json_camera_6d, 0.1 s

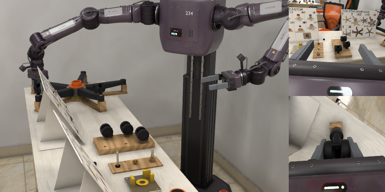R -554 -22 2100, 0 95 31, -81 -19 56, 50. L 260 -51 1625, -98 17 -7, -12 -29 95, 110. Base. Camera 735, 0 -95 -31
{"right": {"position": [-0.554, -0.022, 2.100], "rotation": [-0.585, 0.252, -0.771, -0.811, -0.186, 0.555], "gripper": 0.050}, "left": {"position": [0.260, -0.051, 1.625], "rotation": [-0.147, -0.941, -0.304, -0.116, -0.289, 0.950], "gripper": 0.110}, "base": [0.000, 0.000, 0.000]}

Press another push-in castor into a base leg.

{"right": {"position": [-0.555, -0.020, 2.099], "rotation": [-0.582, 0.257, -0.771, -0.813, -0.183, 0.553], "gripper": 0.037}, "left": {"position": [0.257, -0.051, 1.624], "rotation": [-0.149, -0.941, -0.304, -0.115, -0.288, 0.951], "gripper": 0.110}, "base": [0.000, 0.000, 0.001]}
